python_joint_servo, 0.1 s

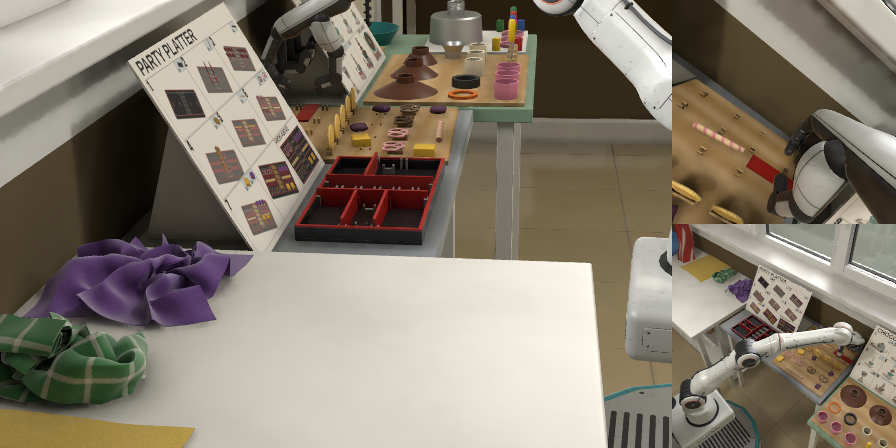R joints 29 45 46 5 70 -62, 794 -298 785, 0 0 -100, 99 12 0, 21, tips 24 37 155, 24 96 156, 9 62 105, -14 57 94, -30 55 85. Torso joints 207. Base. Camera 168 1582 1266, 27 -89 -35, -96 -28 -4
arm.servo_j([0.508, 0.791, 0.805, 0.088, 1.225, -1.089])
arm.gripper.move(0.021)
arm.move_thumb(0.024, 0.037, 0.155)
arm.move_index(0.024, 0.096, 0.156)
arm.move_middle(0.009, 0.062, 0.105)
arm.move_ring(-0.014, 0.057, 0.094)
arm.move_little(-0.030, 0.055, 0.085)
torso.move(0.207)
base.move(0.000, 0.000, 0.000)

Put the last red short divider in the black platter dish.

arm.servo_j([0.514, 0.793, 0.861, 0.129, 1.160, -1.105])
arm.move_ring(-0.014, 0.058, 0.093)
arm.move_little(-0.029, 0.055, 0.084)
